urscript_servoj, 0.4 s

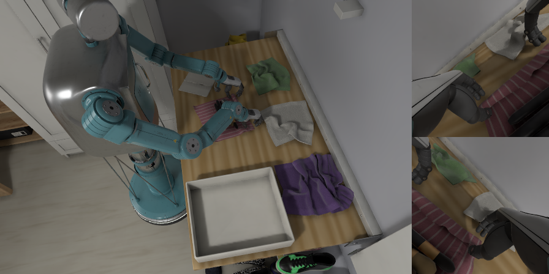R joints 45 9 -61 61 16 -51 47, 557 -49 805, -3 5 -100, 99 14 -2, 34, tips 15 23 125, 21 71 125, 4 71 126. L joints 28 16 -40 80 4 -62 48, 524 150 805, -2 -5 -100, -99 -12 2, 31, tips 15 -24 124, 21 -70 125, 4 -70 125. Torso joints 391. Base. Camera 317 -790 1915, 1 55 -84, 98 -18 -11
servoj([0.7812, 0.1494, -1.0612, 1.0595, 0.2796, -0.8876, 0.8181]) # right
rq_move(166) # right
set_thumb([0.015, 0.023, 0.125]) # right
set_index([0.021, 0.071, 0.125]) # right
set_middle([0.004, 0.071, 0.126]) # right
servoj([0.4852, 0.2840, -0.6982, 1.3941, 0.0619, -1.0746, 0.8423]) # left
rq_move(174) # left
set_thumb([0.015, -0.024, 0.124]) # left
set_index([0.021, -0.070, 0.125]) # left
set_middle([0.004, -0.070, 0.125]) # left
set_torso([0.391])
set_base([0.000, 0.000, 0.0000])

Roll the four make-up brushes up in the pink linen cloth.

servoj([0.7772, 0.1353, -1.0622, 1.0192, 0.2715, -0.8554, 0.8171]) # right
set_index([0.021, 0.072, 0.126]) # right
set_middle([0.004, 0.072, 0.125]) # right
servoj([0.4821, 0.2763, -0.7005, 1.3636, 0.0522, -1.0459, 0.8463]) # left
rq_move(171) # left
set_middle([0.004, -0.069, 0.125]) # left
